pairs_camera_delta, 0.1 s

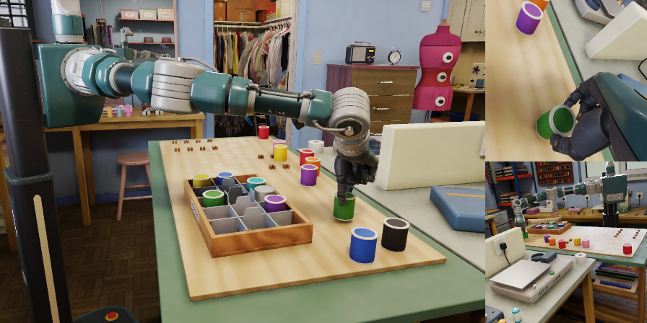R 225 74 807, -2 96 29, 50 -24 83, 24, tips 15 19 124, 15 74 125, 7 43 68, -10 40 60, -21 39 55. Base. Camera 369, 1 -96 -29

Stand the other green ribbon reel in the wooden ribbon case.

position x=-4 y=-36 z=-13 rotation rx=+0.1 ry=+0.2 rz=+0.1 grip=-15 thumb thumb_x=+1 thumb_y=+20 thumb_z=-4 index index_x=+2 index_y=-19 index_z=-4 middle middle_x=+0 middle_y=+0 middle_z=-2 ring ring_x=+0 ring_y=+1 ring_z=-2 little little_x=+0 little_y=+0 little_z=-1 | base forward=+0 left=+0 turn_left=+0.0
